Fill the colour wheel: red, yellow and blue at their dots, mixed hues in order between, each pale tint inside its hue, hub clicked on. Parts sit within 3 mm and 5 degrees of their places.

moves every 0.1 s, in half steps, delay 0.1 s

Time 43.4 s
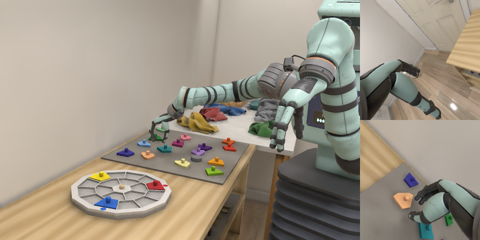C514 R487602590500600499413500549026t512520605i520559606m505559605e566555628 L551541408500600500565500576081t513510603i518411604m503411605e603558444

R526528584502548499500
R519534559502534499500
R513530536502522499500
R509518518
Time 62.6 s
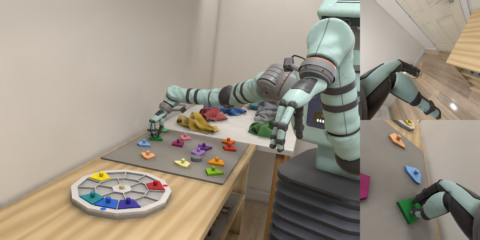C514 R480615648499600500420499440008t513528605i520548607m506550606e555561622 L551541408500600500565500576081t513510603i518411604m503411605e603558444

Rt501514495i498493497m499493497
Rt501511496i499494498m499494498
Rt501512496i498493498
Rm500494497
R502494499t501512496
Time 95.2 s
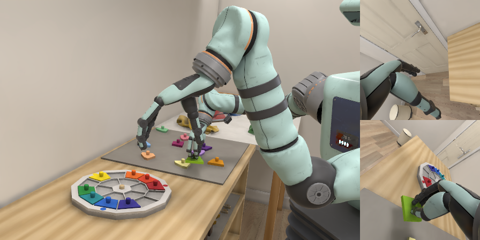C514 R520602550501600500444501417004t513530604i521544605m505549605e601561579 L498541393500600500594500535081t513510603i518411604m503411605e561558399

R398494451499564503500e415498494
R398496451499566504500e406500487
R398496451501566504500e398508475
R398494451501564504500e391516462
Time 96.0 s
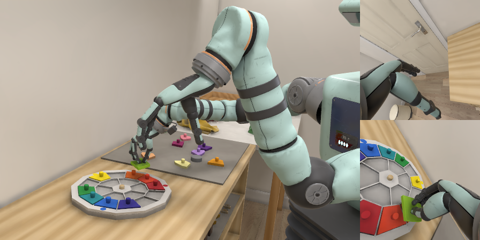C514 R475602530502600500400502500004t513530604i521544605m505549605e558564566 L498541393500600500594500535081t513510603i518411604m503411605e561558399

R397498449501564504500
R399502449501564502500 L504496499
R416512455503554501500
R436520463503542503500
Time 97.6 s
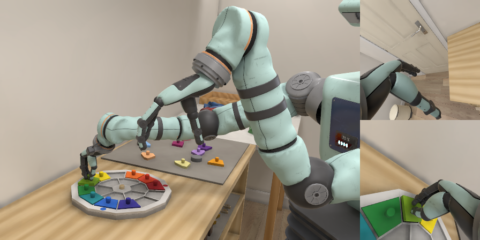C514 R437612511500600501426500567004t513530604i521544605m505549605e526567522 L498541393500600500594500535081t513510603i518411604m503411605e561558400

R504504499
R504500499
hold
hold
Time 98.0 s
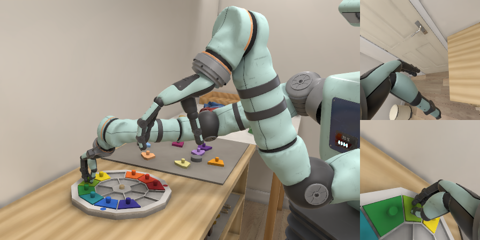C514 R437614511500600501426500567004t513530604i520544605m505549605e526567521 L498541393500600500594500535081t513510603i518411604m503411605e561558400

Rt500506498i499498499m500496498
R504496501t499500500i500499500m500499500
Rt500499500i500501500m500501500
R504494499t500499500i500502500m500502500
Rt500498500i500502500m500502500
R504490499t500497500i500503500m500503500
R504476501t500492500i500512500m500508500
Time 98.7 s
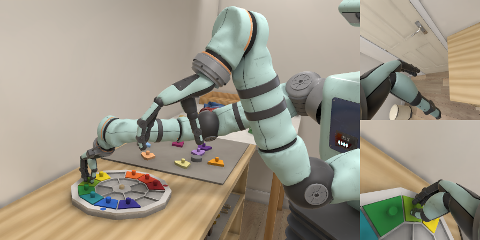C514 R437614511500600501426500567009t512527604i521546605m505552605e526567522 L498542393500600500594500535081t513510603i518411604m503411605e561558400

R504456501t500494500m500506500
R504436499498500501500m501504500
R503428497t500498500i499504500
R504450499499500498500
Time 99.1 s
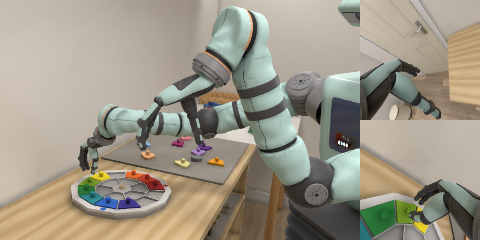C514 R437604511500600500426500567024t512521604i521557605m505559605e525566523 L498541393500600500594500535081t513510603i518411604m503411605e561558400

hold
hold
hold
hold
B497495501
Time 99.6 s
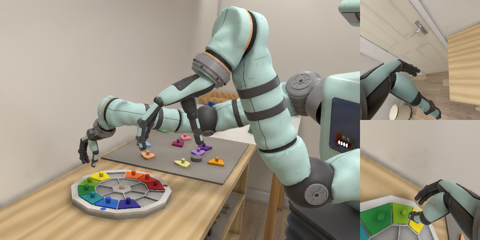C514 R437600511501600499426501567026t512520604i520559605m506559605e525564523 L498542393500600500594500535081t513510603i518411604m503411605e561558400

B492487504
B486479507
R505496509 B481470510
B477462512
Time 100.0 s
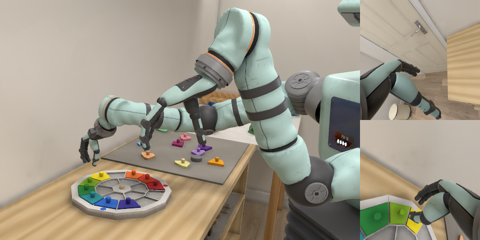C514 R438600514501600500425501567026t512520604i520559605m506559605e525564528 L500542396500600500593500536081t513510603i518411604m503411605e563558405

B472456514
B469451515
B467446517
B465444517
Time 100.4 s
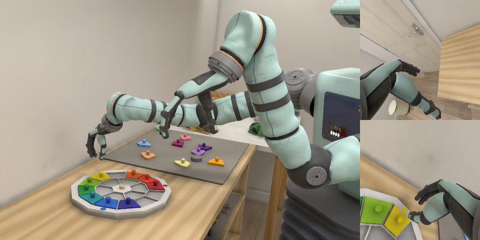C514 R440600529501600500423501563026t512520604i520559605m506559605e527564546 L507542414500600500592500540081t513510603i518411604m503411605e569558424

B464443518
B466444517
B467446517
B469450516
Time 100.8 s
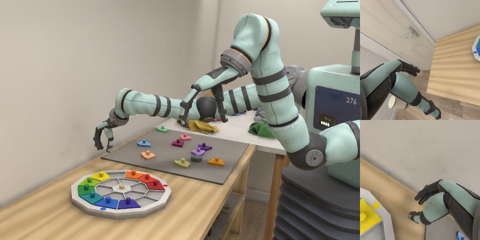C514 R442600545501600499420501560026t512520604i520559605m506559605e527564568 L514541434500600500590500544081t513510603i518411604m503411605e577558449

B472455514
B476461512
B480468510
B485477507
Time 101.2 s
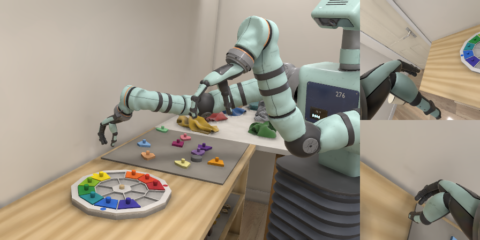C514 R442600561501600499417501556026t512520604i520559605m506559605e527564587 L520541453500600500588500548081t513510603i518411604m503411605e581558470

B491486504
hold
hold
hold
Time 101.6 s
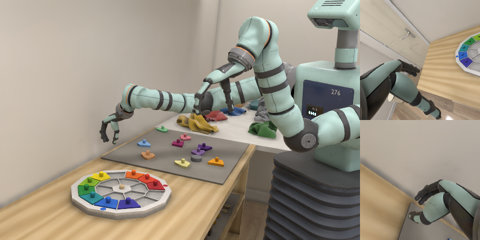C514 R442600568501600499416501554026t512520604i520559605m506559605e526564593 L522541461500600500587500550081t513510603i518411604m503411605e583558477

hold
hold
hold
hold
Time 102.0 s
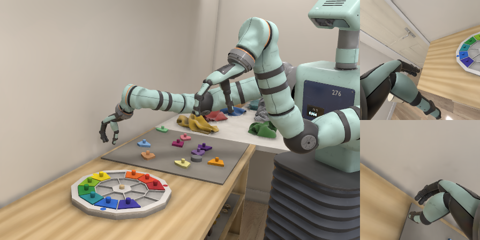C514 R442600567501600500416501554026t512520604i520559605m506559605e527564593 L522542460500600500587500550081t513510603i518411604m503411605e583558477

hold
hold
hold
R508496516500492500500
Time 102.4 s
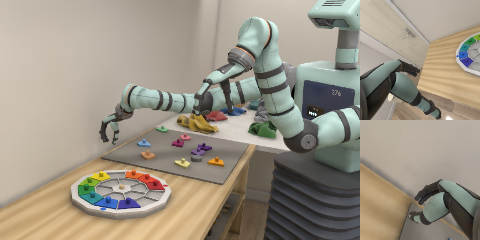C514 R442600567501600500416501554026t512520604i520559605m506559605e527564593 L522542460500600500587500550081t513510603i518411604m503411605e583558477

R513496536500484500500
R519498561500470500500
R527498584500458500500
R541498604500446500500
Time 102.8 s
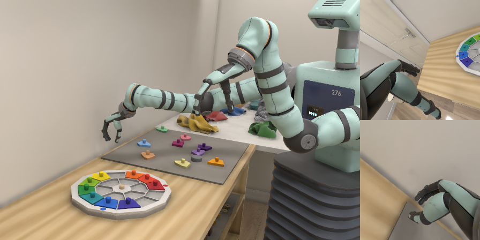C514 R444600575501600500410501543026t512520604i520559605m506559605e529566604 L522542460500600500587500550081t513510603i518411604m503411605e583558477

R553498615499436498500
R563498613497432499500
R572498606497430499500
R581496597499430498500
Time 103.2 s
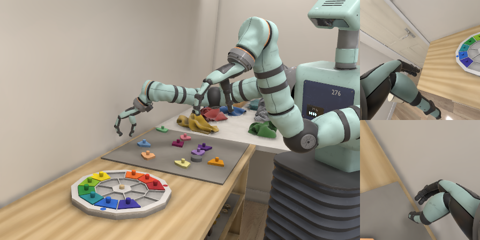C514 R453601596501600500400501506026t512520604i520559605m506559605e544563633 L522541461500600500587500550081t513510603i518411604m503411605e583558477

R589496589500432500500e584482574
R597498582500432500500e584498557
R604500573499432498500e579508542
R614504566499430498500e575512533
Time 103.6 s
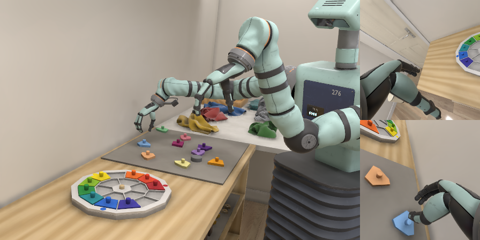C514 R473601618500600501414500450026t512520604i520559605m506559605e563559651 L522541460500600500587500550081t513510603i518411604m503411605e583558477

R619508555499432498500e575512526
R608518540499444498500e562510518
R588528528501456496500e548514509
R564534518501470496500
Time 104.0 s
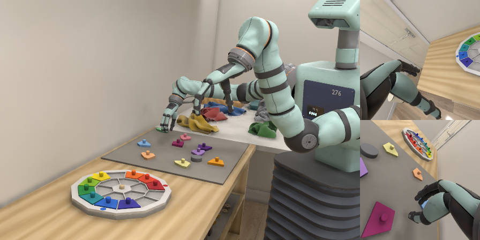C514 R497604631499600501447500415026t512520604i520559605m506559605e580562657 L522541461500600500587500550081t513510603i518411604m503411605e583558477

R539532509499480498500
R520518503499490498500
hold
R504498501
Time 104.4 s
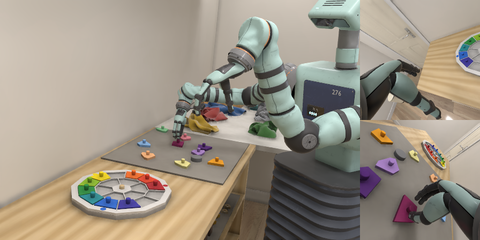C514 R506610633500600500461500408026t512520604i520559605m506559605e585565658 L522541460500600500587500550081t513510603i518411604m503411605e583558477

hold
hold
hold
R502508499t500505500i500496500m500495500
R502520499
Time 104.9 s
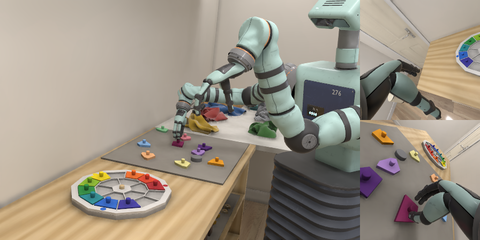C514 R506611633500600501461501408026t512520604i520559605m506559605e585565658 L522541460500600500587500550081t513510603i518411604m503411605e583558477

R502520499t500505500m500494500
R503514497t500504500i500496500m500494500
R504506499t500504500m500494500
Rt500504500i500496500m500494499
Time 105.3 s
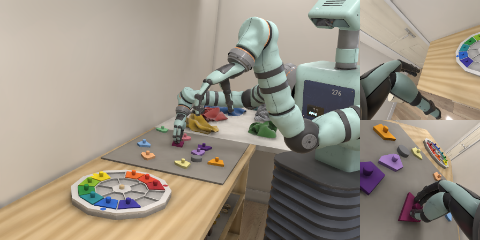C514 R506615633500600500461500408014t512526604i520554605m506551606e585568656 L522541460500600500587500550081t513510603i518411604m503411605e583558477

Rt500502500i500496500m500499499
R502498499t500499500i500496500
Ri500496501
Ri500496500
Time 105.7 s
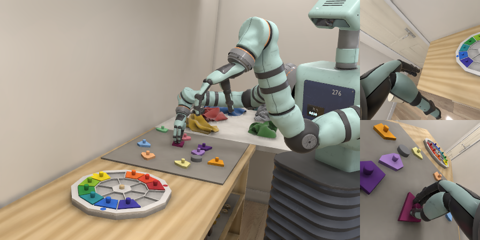C514 R506616633500600500461501408010t513527605i520549605m506550605e585568656 L522541460500600500587500550081t513510603i518411604m503411605e583558477

Ri500495500
Rt500503499i500497499
Rt501508498i499497498m500497499
Rt501510497i499496498
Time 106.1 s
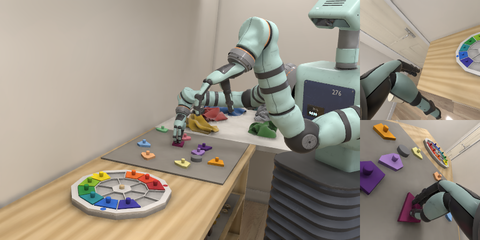C514 R506615633500600500461501408009t513526604i520546606m506550605e585568656 L522541460500600500587500550081t513510603i518411604m503411605e583558477

Rt501508498i499497499
Ri499496499m499497499
Rt501509497m499496498
hold
Ri499495498
R502494499
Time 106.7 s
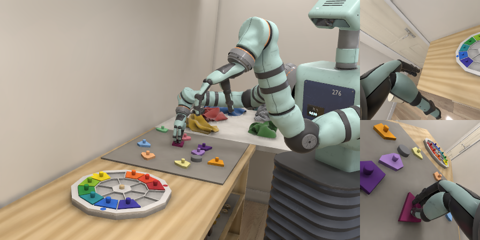C514 R506616633500600500461501408007t513528604i520546605m505549605e585568656 L522541460500600500587500550081t513510603i518411604m503411605e583558477

R502478499
R503460497
R500454483
R498454465
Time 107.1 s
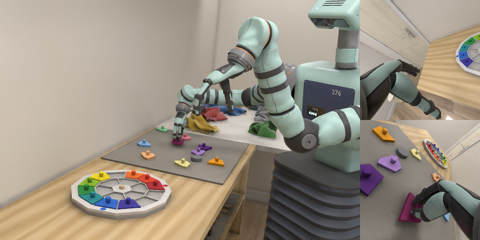C514 R506612633500600501461501408006t513529604i520545605m505549605e585566657 L522541461500600500587500550081t513510603i518411604m503411605e583558477

R494458436
R492464412500502500500
R488476388
R486486369498502501500t500510497m500495498
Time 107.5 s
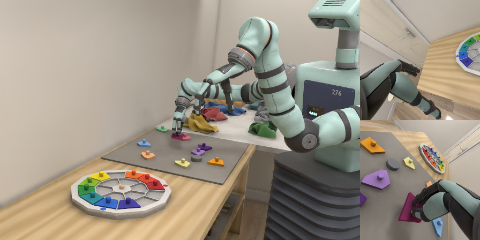C514 R504603620500600501461501408006t513529604i520545605m505549605e582561658 L522541460500600500587500550081t513510603i518411604m503411605e583558477

R484492364498502501500t500512497i499495498m500494498e438510473
R486494363498502501500i499494498e428514464
R486494363498502501500t501512496m500493497e423514455
R485496361498504501500i498495498e419518446
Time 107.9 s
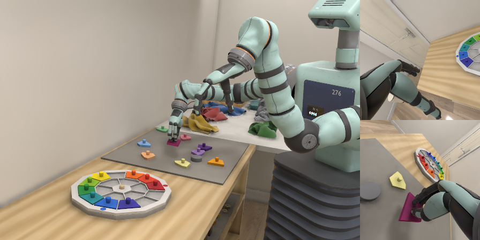C514 R501602591501600502459502409005t512529604i520545605m505549605e568562653 L522541460500600500587500550081t513510603i518411604m503411605e583558477

R485496361e419526433
R485494361497502503500e423534419
R485494361497502503500e427536407
R485496361498502501500e431536395
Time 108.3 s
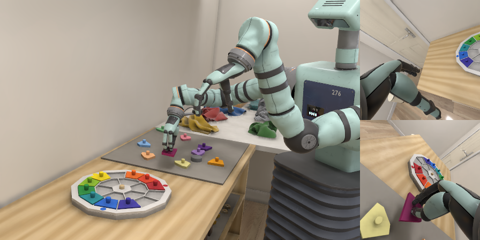C514 R497602562501600502457502410005t512529604i520545605m505549605e551566639 L522541460500600500587500550081t513510603i518411604m503411605e583558477

R485496361498502501500
R484496359499502503500
R484498359499502503500
R487502362499502503500
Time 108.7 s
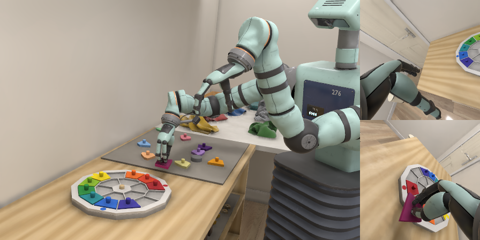C514 R493602532501600501456502410005t512529604i520545605m505549605e537572615 L522541460500600500587500550081t513510603i518411604m503411605e583558477

R490510383499502503500
R492520405499502503500
R496526436
R499526460
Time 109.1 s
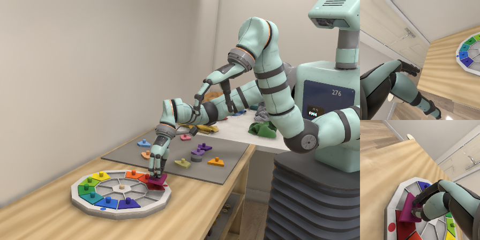C514 R490605506501600501454502411005t512529604i520545605m505549605e532574591 L522542460500600500587500550081t513510603i518411604m503411605e583558477

R502516480
hold
Rt501509497i499496498
Rt501507498i500497499m500494497
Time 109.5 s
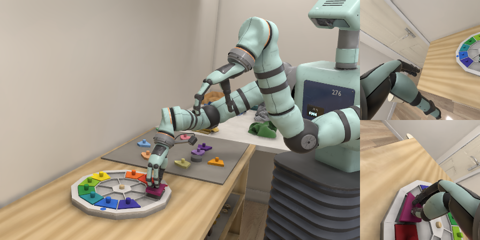C514 R490609501501600501454501411005t512529604i520545605m505549605e532575586 L522541460500600500587500550081t513510603i518411604m503411605e583558477

hold
R503502501496502501500i499498499
R504506501493502505500
R504508501
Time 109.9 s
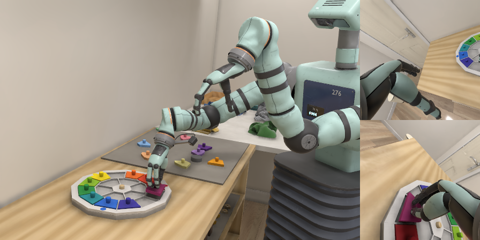C514 R490610501500600500454500411006t512529604i520545605m506549605e533576587 L522541460500600500587500550081t513510603i518411604m503411605e583558477

R504510499
R502512499
R502508499
R504504499
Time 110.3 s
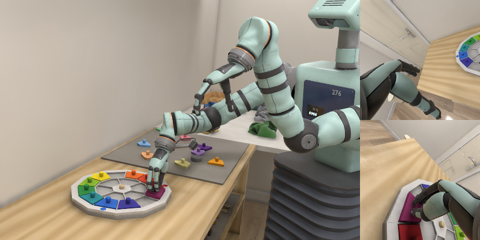C514 R490612501498600498454497411006t512529604i520545605m506549605e534578587 L522541460500600500587500550081t513510603i518411604m503411605e583558477

R504502501
hold
hold
R502496499t501506498m499495497
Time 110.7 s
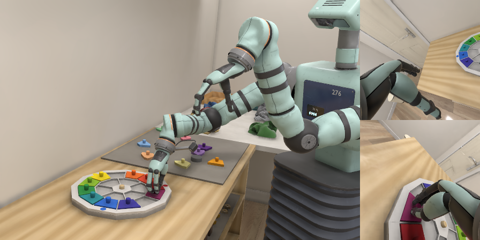C514 R490614501499600498454497412006t512529604i520545605m506550605e535578587 L522541460500600500587500550081t513510603i518411604m503411605e583558477

Rt500502500i500499500m500498500
Rt500499500i500501500m500501500
R502494499t500499500i500502500m501501500
Rt500498500i500502500m500502500
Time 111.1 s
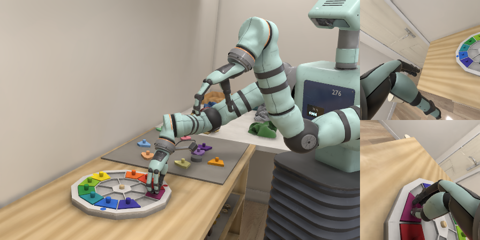C514 R490614501499600498454497412007t512528604i520546605m506550605e534578587 L522541460500600500587500550081t513510603i518411604m503411605e583558477

R503492501t500498500i500503500m500502500
R504478501t500495500i500507500m500506500
R506466500t500494500i500510500m500506500
R517462505500502500500t501495500m500505500
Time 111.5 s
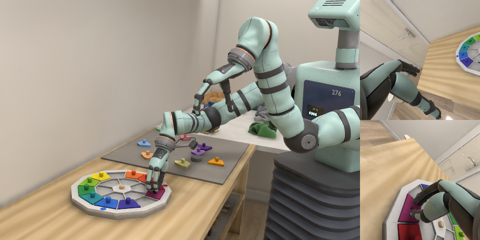C514 R490611501498600498454497411017t512524604i520551605m506555605e534578588 L522541460500600500587500550081t513510603i518411604m503411605e583558477

R532462512501502497500
R555464523503502497500e505504526
R575470533i500501500
R593480548502500499500
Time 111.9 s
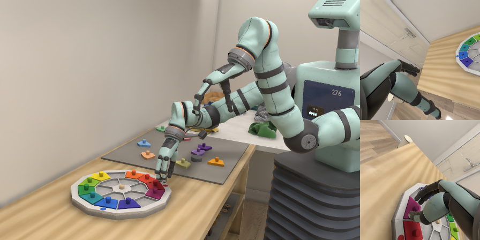C514 R498604505499600499452499412025t513520604i520558605m506558605e534577592 L522541460500600500587500550081t513510603i518411604m503411605e583558477

R604488561504496499500
R604494573503488497500
R599498582503482497500
R589498589503474497500e538490597
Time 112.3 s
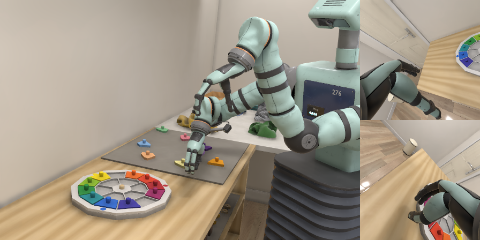C514 R517602517499600500455499411026t513520604i520558605m506559605e538579608 L522541460500600500587500550081t513510603i518411604m503411605e583558477

R581498597501468497500
R573498604501460497500
R563500611503454497500e562442614
R550500618503446497500e570432607
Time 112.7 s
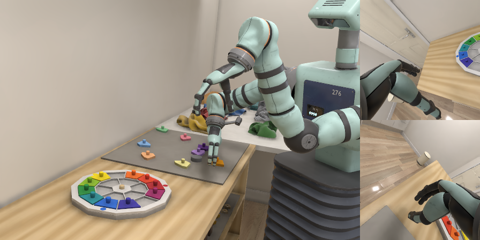C514 R536602541499600500481500402026t513520604i520558605m506559605e549573632 L522541461500600500587500550081t513510603i518411604m503411605e583558477

R540500619501442497500e573426593
R527502618502438499500e568432573
R517506615502438499500e560450551
R511516596501446497500e544478529
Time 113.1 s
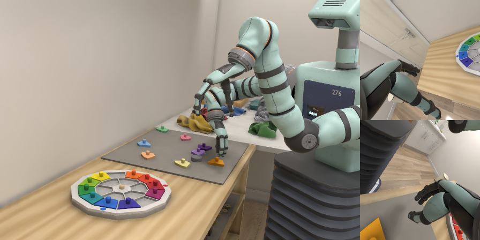C514 R543603567499600500525501403026t513520604i520558605m506558605e565559652 L522541461500600500587500550081t513510603i518411604m503411605e583558477

R505526575501456497500e526492514
R502532552502470499500
R501528532503482501500
R503516516502490499500
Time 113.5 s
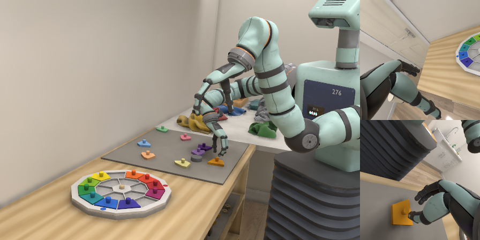C514 R543609582500600500551500414026t513520604i520558605m506559605e573556657 L522541460500600500587500550081t513510603i518411604m503411605e583558477

hold
hold
hold
R502510499t500505500i500496500m500495500
R502520499
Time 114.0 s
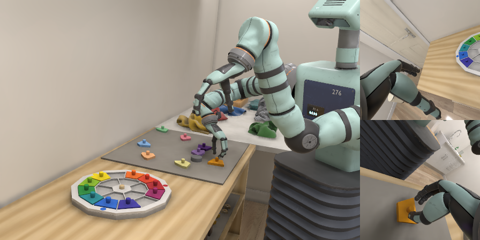C514 R544610583500600500554500416026t513520604i520558605m506559605e573557657 L522541460500600500587500550081t513510603i518411604m503411605e583558477

R502520499t500505500i500496500m500495500
R502516499t500504500i500496500m500495500
R502508499t500504500i500496500m500495500
Rt500504500i500496500m500495500
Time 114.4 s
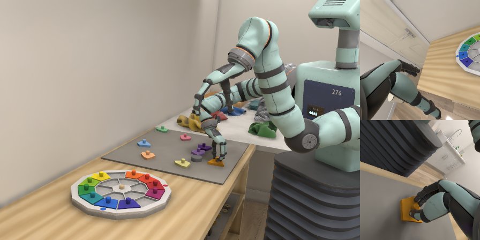C514 R543615583500600500554500416015t513526604i520554605m506552605e574560656 L522541460500600500587500550081t513510603i518411604m503411605e583558477

Rt500505500i500496500m500495500
Rt499500500i500496500
Ri500496500m500500499
Rt500505499i500499500m499498499
Rt501511497i499498499m499496498
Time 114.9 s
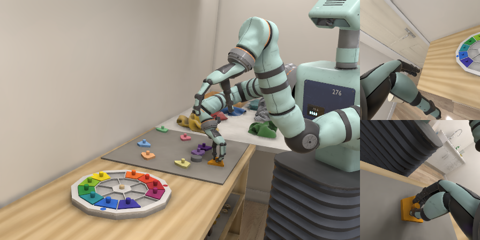C514 R543615583500600500554500416009t513526605i520548606m506548605e574560656 L522541460500600500587500550081t513510603i518411604m503411605e583558477

Rt501515495i499496498m499493497
R502494499t501512496i499496498m500495498
R504480499m500495498
R503462497501502502500t500510497i499495498
R498454488501508502500
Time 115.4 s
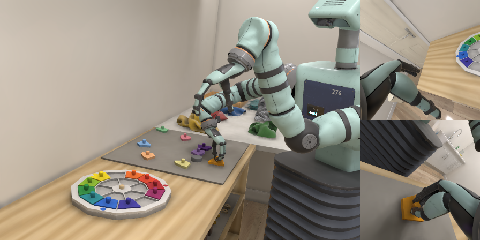C514 R543614583500600500554500416006t513530604i520549605m505547605e574559656 L522541460500600500587500550081t513510603i518411604m503411605e583558477

R489456474500518500500
R478460455499530498500m500494498
R468466439500544500500t501511496i499494498
R456476424498556501500t501513496m499494497e457514475
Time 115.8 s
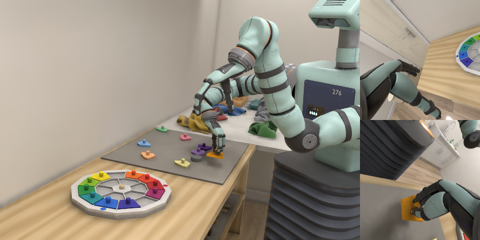C514 R540605577500600501542501409006t513529604i520549605m505547605e569555656 L522541461500600500587500550081t513510603i518411604m503411605e583558477

R447486417498564501500t501514496i498493498m499493497e449526465
R441492417499568503500e447532459
R437494423499570503500e447534451
R434494428497570503500e448540444
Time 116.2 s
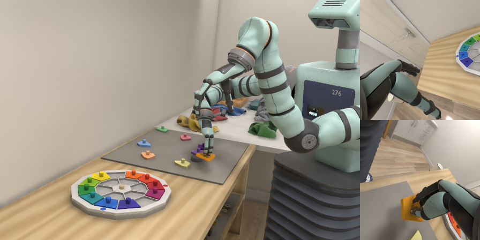C514 R529602561501600502497502400006t513530605i520549605m505547605e558558649 L522542460500600500587500550081t513510603i518411604m503411605e583558477

R432496433497570503500e452546436
R427496439499570503500e453546427
R423496444499570503500e453542421
R421496451499570503500e456538418
